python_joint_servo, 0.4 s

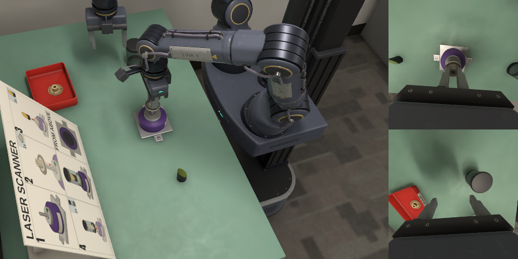R joints -3 27 16 87 -27 75 -53, 486 -163 125, 0 0 -100, -98 18 0, 80. L joints -13 26 19 99 -28 69 45, 420 72 104, 1 0 -100, 1 -100 0, 16. Torso joints 412. Base. Camera 639 760 1014, -27 -51 -82, -93 35 9
right.servo_j([-0.048, 0.471, 0.281, 1.515, -0.479, 1.312, -0.925])
right.gripper.move(0.080)
left.servo_j([-0.222, 0.458, 0.337, 1.734, -0.486, 1.199, 0.777])
left.gripper.move(0.016)
torso.move(0.412)
base.move(0.000, 0.000, 0.000)

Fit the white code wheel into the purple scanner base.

right.servo_j([0.010, 0.369, 0.344, 1.666, -0.479, 1.276, -1.209])
left.gripper.move(0.000)
